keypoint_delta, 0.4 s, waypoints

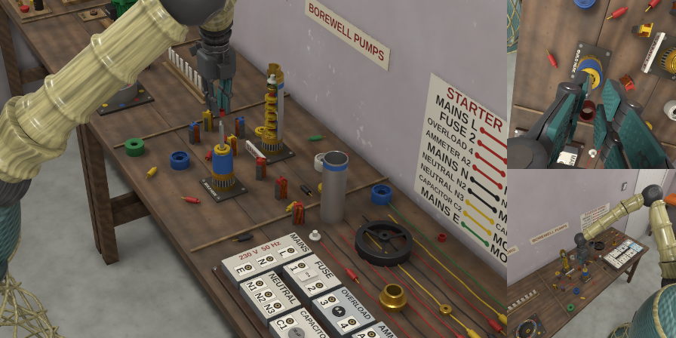R -92 1002 1624, 0 100 -1, 87 0 49, 18. Base. Camera 1248, 0 59 80, 100 1 0

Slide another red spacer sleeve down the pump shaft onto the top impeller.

R499546499516500510485500492 B500500500
